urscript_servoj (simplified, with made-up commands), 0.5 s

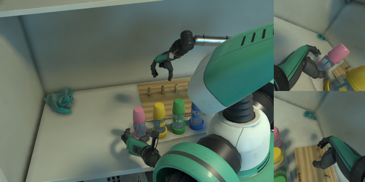R joints 119 79 -101 121 75 -67 38, 492 -287 232, 2 -3 -100, 99 11 2, 56, tips 15 11 124, 24 82 126, 6 82 126, -10 40 66, -21 39 60. L joints 10 22 -51 117 -41 -44 137, 458 -61 74, 52 -80 -29, -84 -54 -2, 67, tips 15 -5 125, 24 -87 126, 7 -87 125, -10 -41 61, -22 -39 56. Torso joints 255. Base. Camera -126 545 883, 56 -60 -57, -76 -65 -6
right: servoj([2.0688, 1.3758, -1.7617, 2.1032, 1.3043, -1.1734, 0.6718])
right: rq_move(105)
right: set_thumb([0.015, 0.011, 0.124])
right: set_index([0.024, 0.082, 0.126])
right: set_middle([0.006, 0.082, 0.126])
right: set_ring([-0.010, 0.040, 0.066])
right: set_little([-0.021, 0.039, 0.060])
left: servoj([0.1695, 0.3817, -0.8915, 2.0498, -0.7205, -0.7743, 2.3920])
left: rq_move(77)
left: set_thumb([0.015, -0.005, 0.125])
left: set_index([0.024, -0.087, 0.126])
left: set_middle([0.007, -0.087, 0.125])
left: set_ring([-0.010, -0.041, 0.061])
left: set_little([-0.022, -0.039, 0.056])
set_torso([0.255])
set_base([0.000, 0.000, 0.0000])

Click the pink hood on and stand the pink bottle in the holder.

right: set_index([0.024, 0.081, 0.126])
right: set_middle([0.005, 0.082, 0.126])
left: servoj([0.0840, 0.5907, -0.8177, 2.3414, -0.6079, -0.8512, 2.3402])
left: rq_move(80)
left: set_thumb([0.015, -0.006, 0.125])
left: set_middle([0.006, -0.087, 0.125])
left: set_ring([-0.010, -0.040, 0.065])
left: set_little([-0.021, -0.039, 0.059])
set_base([0.000, 0.000, 0.0002])
